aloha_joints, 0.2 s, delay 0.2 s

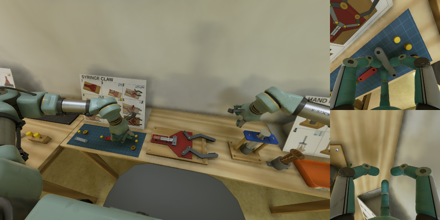R joints 92 56 -99 108 -141 84 -121, 572 -323 120, 44 -8 -89, 80 -42 43, 29, tips 0 -22 133, 19 11 132, -19 11 133. L joints 93 60 -115 124 -128 82 -54, 400 295 34, 6 -1 -100, -12 -99 0, 19, tips 0 20 132, 14 -9 131, -14 -9 132. Torso joints 347. Base. Camera 106 15 582, 70 12 -71, 17 -98 0
[1.630, 1.052, -2.007, 2.163, -2.241, 1.427, -0.944, 0.13, 0.000, 0.020, 0.132, 0.014, -0.009, 0.131, -0.014, -0.009, 0.132, 1.603, 0.974, -1.732, 1.881, -2.458, 1.468, -2.104, 0.20, 0.000, -0.022, 0.133, 0.019, 0.011, 0.132, -0.019, 0.011, 0.133, 0.347, 0.000, 0.000, 0.000]

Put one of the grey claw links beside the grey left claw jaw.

[1.656, 0.891, -1.977, 2.373, -2.561, 1.508, -0.721, 0.03, 0.000, 0.017, 0.131, 0.013, -0.006, 0.130, -0.013, -0.005, 0.130, 1.602, 0.973, -1.732, 1.880, -2.458, 1.468, -2.105, 0.21, 0.000, -0.023, 0.132, 0.019, 0.011, 0.132, -0.019, 0.011, 0.132, 0.347, 0.000, 0.000, 0.000]
